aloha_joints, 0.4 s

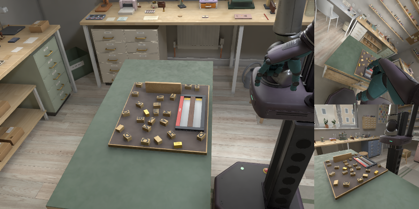R joints -19 3 76 98 -37 94 106, 151 337 465, -2 -5 -100, 99 -17 -1, 54, tips 15 0 125, 15 93 126, 6 44 74, -10 40 67, -21 39 60. Torso joints 778. Base. Camera 336 1000 901, 18 -77 -62, -98 -18 -7
[-0.336, 0.050, 1.331, 1.711, -0.648, 1.646, 1.848, 0.56, 0.015, 0.000, 0.125, 0.015, 0.093, 0.126, 0.006, 0.044, 0.074, -0.010, 0.040, 0.067, -0.021, 0.039, 0.060, 0.778, 0.000, 0.000, 0.000]

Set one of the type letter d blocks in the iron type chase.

[-0.444, 0.340, 1.119, 1.850, -0.666, 1.739, 2.345, 0.31, 0.015, 0.017, 0.125, 0.015, 0.078, 0.126, 0.006, 0.044, 0.074, -0.010, 0.040, 0.066, -0.021, 0.039, 0.060, 0.778, 0.000, 0.000, 0.000]
